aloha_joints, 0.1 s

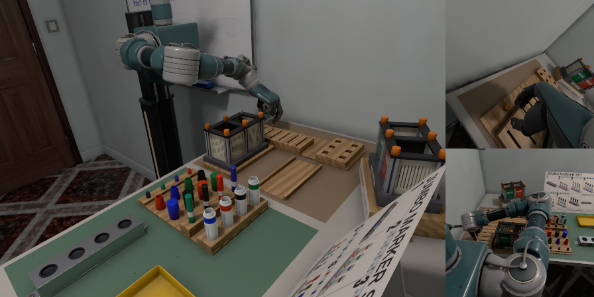R joints 90 12 -105 115 45 -76 94, 434 142 57, 0 0 -100, 94 35 0, 25, tips 15 27 125, 24 67 125, 6 67 125, -10 40 66, -21 39 59. Torso joints 652. Base. Camera 1055 -723 490, -64 62 -46, 72 69 -8
[1.577, 0.202, -1.831, 2.014, 0.793, -1.319, 1.632, 0.26, 0.015, 0.027, 0.125, 0.024, 0.067, 0.125, 0.006, 0.067, 0.125, -0.010, 0.040, 0.066, -0.021, 0.039, 0.059, 0.652, 0.000, 0.000, 0.000]

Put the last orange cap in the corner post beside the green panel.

[1.561, 0.165, -1.831, 1.973, 0.787, -1.319, 1.631, 0.26, 0.015, 0.027, 0.125, 0.024, 0.066, 0.125, 0.006, 0.066, 0.125, -0.010, 0.040, 0.066, -0.021, 0.039, 0.059, 0.652, 0.000, 0.000, 0.000]
